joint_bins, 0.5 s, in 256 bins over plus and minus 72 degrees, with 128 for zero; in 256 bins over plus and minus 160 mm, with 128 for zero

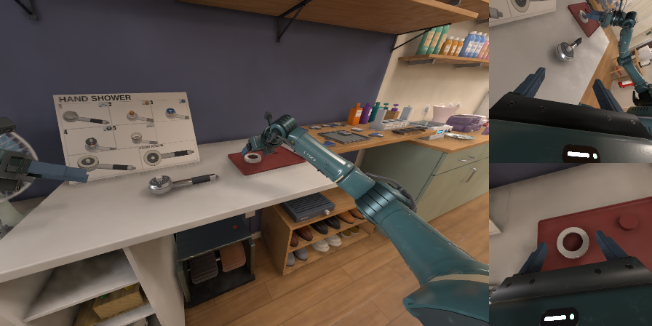R joints 71 42 -47 84 -130 70 24, 683 -284 52, 77 8 -63, 10 -99 0, 92. L joints 66 45 -30 79 -68 87 -14, 546 213 112, 18 -86 -48, -78 -42 47, 92. Torso joints 246. Base. Head -20 26. Camera 116 -31 304, 84 -31 -45, -34 -94 0

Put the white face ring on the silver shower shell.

127 128 128 127 128 127 128 192 128 128 128 128 128 128 128 213 128 128 128 128 128 128
